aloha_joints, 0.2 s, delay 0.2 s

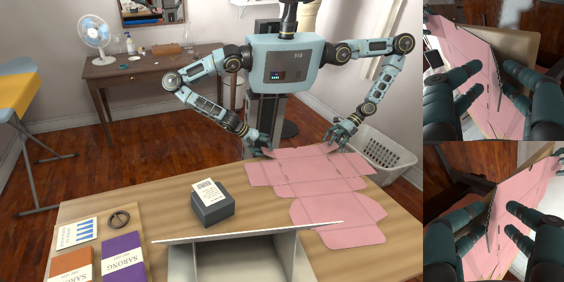R joints -14 73 -37 136 68 -26 -47, 271 -96 807, 19 74 -64, 1 65 76, 25, tips 19 -18 130, 19 23 131, -19 23 131, -19 -19 131. L joints 13 100 -72 132 165 -15 -138, 259 211 808, 25 -73 -64, -6 65 -76, 25, tips 18 19 130, 19 -22 131, -19 -21 131, -19 19 131. Torso joints 677. Base. Camera 1134 -413 1520, -80 6 -60, 9 100 -2
[0.220, 1.747, -1.263, 2.308, 2.883, -0.258, -2.407, 0.22, 0.018, 0.019, 0.130, 0.019, -0.022, 0.131, -0.019, -0.021, 0.131, -0.019, 0.019, 0.131, -0.250, 1.272, -0.650, 2.381, 1.183, -0.447, -0.812, 0.23, 0.019, -0.018, 0.130, 0.019, 0.023, 0.131, -0.019, 0.023, 0.131, -0.019, -0.019, 0.131, 0.677, 0.000, 0.000, 0.000]

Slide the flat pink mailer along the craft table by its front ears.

[0.226, 1.747, -1.270, 2.308, 2.881, -0.260, -2.407, 0.36, 0.019, 0.032, 0.132, 0.019, -0.025, 0.131, -0.019, -0.026, 0.131, -0.019, 0.026, 0.131, -0.249, 1.271, -0.650, 2.382, 1.182, -0.450, -0.810, 0.30, 0.019, -0.025, 0.132, 0.019, 0.024, 0.131, -0.019, 0.026, 0.131, -0.019, -0.025, 0.131, 0.677, 0.000, 0.000, 0.000]
